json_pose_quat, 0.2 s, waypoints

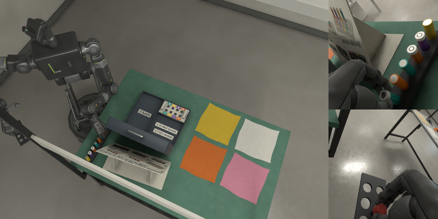R 332 -408 933, 0 0 -100, 100 0 0, 13, tips 14 25 125, 21 51 126, 4 53 126, -12 47 122, -28 49 109. L 492 108 871, -1 1 -100, -95 -32 0, 13, tips 15 -32 125, 24 -59 126, 6 -60 125, -10 -40 59, -21 -39 54. Base. Camera 1252 339 2564, -43 12 -90, 30 95 -1
{"right": {"position": [0.332, -0.408, 0.933], "rotation": [0.001, -0.707, -0.707, 0.002], "gripper": 0.013, "thumb": [0.014, 0.025, 0.125], "index": [0.021, 0.051, 0.126], "middle": [0.004, 0.053, 0.126], "ring": [-0.012, 0.047, 0.122], "little": [-0.028, 0.049, 0.109]}, "left": {"position": [0.492, 0.108, 0.871], "rotation": [0.001, -0.812, 0.583, 0.004], "gripper": 0.013, "thumb": [0.015, -0.032, 0.125], "index": [0.024, -0.059, 0.126], "middle": [0.006, -0.060, 0.125], "ring": [-0.010, -0.040, 0.059], "little": [-0.021, -0.039, 0.054]}, "base": [0.000, 0.000, 0.000]}

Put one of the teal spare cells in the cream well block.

{"right": {"position": [0.333, -0.401, 0.934], "gripper": 0.000, "thumb": [0.015, 0.044, 0.120], "index": [0.020, 0.042, 0.122], "middle": [0.005, 0.043, 0.120], "little": [-0.027, 0.049, 0.109]}, "left": {"position": [0.492, 0.107, 0.878], "gripper": 0.000, "thumb": [0.017, -0.046, 0.120], "index": [0.022, -0.051, 0.123], "middle": [0.006, -0.055, 0.123], "ring": [-0.010, -0.041, 0.057], "little": [-0.021, -0.040, 0.052]}}
